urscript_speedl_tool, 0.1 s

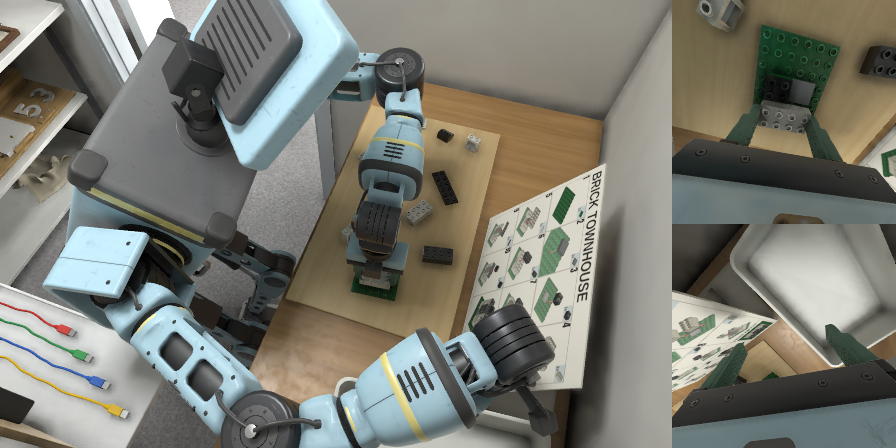R 177 772 183, -1 100 -1, -71 -1 -71, 110. L 44 937 455, 0 100 0, 97 0 -25, 63. Base. Camera 986, -4 85 53, 100 4 0

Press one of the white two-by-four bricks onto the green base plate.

speedl(in_tool([0.000, 0.000, 0.000, 0.00, 0.00, 0.00]), a=5) # right
rq_move(0) # right
speedl(in_tool([-0.001, 0.000, 0.027, 0.00, 0.00, 0.00]), a=5) # left
rq_move(133) # left
set_base([0.000, 0.000, 0.00])
